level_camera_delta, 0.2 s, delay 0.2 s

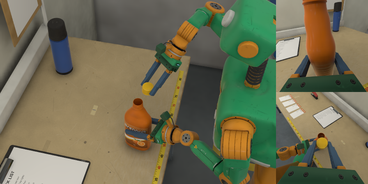R 35 1067 942, -53 77 -35, -56 -1 83, 38. L -17 1249 921, -82 31 48, 50 0 86, 61. Camera 1354, 0 76 65, 100 0 0

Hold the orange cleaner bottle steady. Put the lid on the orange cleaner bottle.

R492504490496500505462 L500500499500500499490
